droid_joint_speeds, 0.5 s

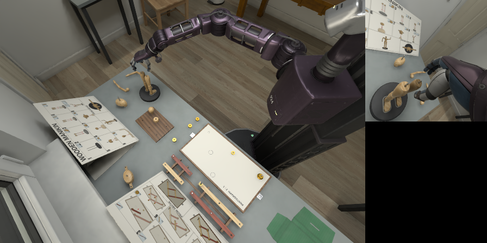R joints 93 46 -102 64 77 -39 29, 682 -306 911, 14 2 -99, 99 -3 14, 54, tips 13 6 104, 20 72 105, 5 73 105, -8 34 55, -18 33 50. Torso joints 596. Base. Camera 480 363 1606, 0 -46 -89, -100 3 -2

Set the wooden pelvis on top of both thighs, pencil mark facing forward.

[0.20, 0.00, -0.02, 0.01, 0.12, -0.16, -0.08, 0.33, 0.000, 0.000, 0.000, 0.000, 0.000, 0.000, 0.000, 0.000, 0.000, 0.000, 0.000, 0.000, 0.000, 0.000, 0.000, 0.000, 0.000, 0.000, 0.000]
